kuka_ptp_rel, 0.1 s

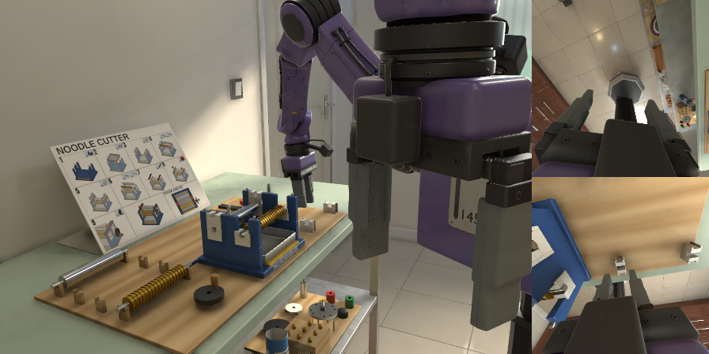R joints 152 21 -86 121 48 -56 -39, 87 -585 93, -6 10 -99, -85 -53 0, 32. L joints 151 32 51 97 -8 -107 80, 461 157 318, 0 0 -100, 0 -100 0, 94. Torso joints 743. Base. Camera 673 349 456, -44 -86 -26, -89 46 -4

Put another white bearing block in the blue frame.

R: PTP_REL {A1 -0.02, A2 0.04, A3 0.02, A4 -0.05, A5 0.00, A6 -0.01, A7 0.02}
L: PTP_REL {A1 -0.02, A2 -0.05, A3 0.01, A4 -0.04, A5 0.02, A6 0.00, A7 0.01}
